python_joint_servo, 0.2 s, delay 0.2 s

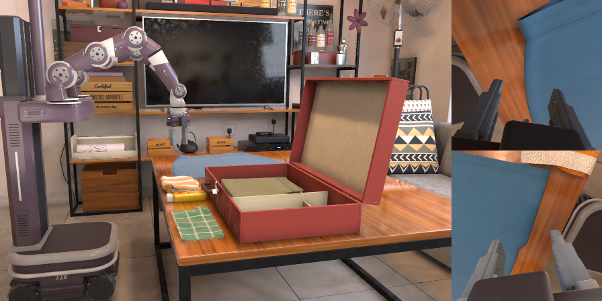R joints -4 59 -6 94 1 32 64, 518 -157 153, -1 0 -100, -88 -48 0, 56. L joints -2 58 6 78 0 39 62, 546 172 151, -2 -1 -100, 87 -49 -1, 57. Torso joints 569. Base. Camera 344 -1824 423, 22 96 -18, 97 -23 0
right.servo_j([-0.066, 1.035, -0.104, 1.648, 0.010, 0.564, 1.125])
right.gripper.move(0.056)
left.servo_j([-0.033, 1.007, 0.098, 1.364, 0.009, 0.686, 1.083])
left.gripper.move(0.057)
torso.move(0.569)
base.move(0.000, 0.000, 0.000)

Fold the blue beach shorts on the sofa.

right.servo_j([-0.031, 1.114, -0.080, 1.593, 0.002, 0.506, 1.372])
right.gripper.move(0.050)
left.servo_j([0.005, 1.117, 0.095, 1.265, 0.006, 0.671, 1.328])
left.gripper.move(0.050)
